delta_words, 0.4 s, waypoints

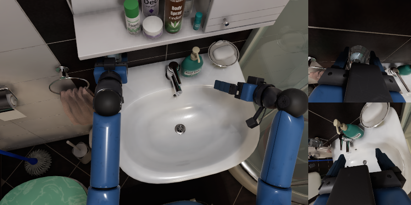R 252 760 351, -46 71 54, 87 46 14, 94. L -132 716 447, -4 37 93, 100 0 4, 63. Camera 916, 0 93 36, 100 0 0

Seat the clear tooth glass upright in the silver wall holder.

R right 0 tipaway 0 L down 42 tipaway 0 close 16
